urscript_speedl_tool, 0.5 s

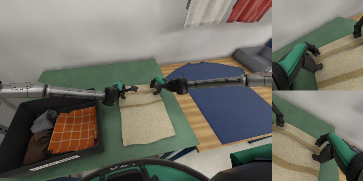R 113 517 435, -26 96 10, -20 -15 97, 36, tips 15 22 124, 23 72 125, 6 73 125, -10 40 66, -21 39 59. L -71 516 403, 20 96 20, 20 16 -97, 36, tips 15 -22 124, 24 -72 126, 7 -72 125, -10 -40 66, -21 -39 59. Base. Head -11 49. Camera 1411, 0 77 64, 100 -1 0

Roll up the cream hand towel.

speedl(in_tool([-0.003, -0.003, 0.012, 0.01, 0.00, 0.00]), a=5) # right
rq_move(159) # right
set_thumb([0.000, 0.000, 0.000]) # right
set_index([0.000, 0.000, 0.000]) # right
set_middle([0.000, 0.000, 0.000]) # right
set_ring([0.000, 0.000, 0.000]) # right
set_little([0.000, 0.000, 0.000]) # right
speedl(in_tool([-0.003, 0.002, 0.013, -0.01, 0.00, 0.00]), a=5) # left
rq_move(160) # left
set_thumb([0.000, 0.000, 0.000]) # left
set_index([0.000, 0.000, 0.000]) # left
set_middle([0.000, 0.000, 0.000]) # left
set_ring([0.000, 0.000, 0.000]) # left
set_little([0.000, 0.000, 0.000]) # left
set_base([0.000, 0.000, 0.000])
set_head([0.00, 0.00])
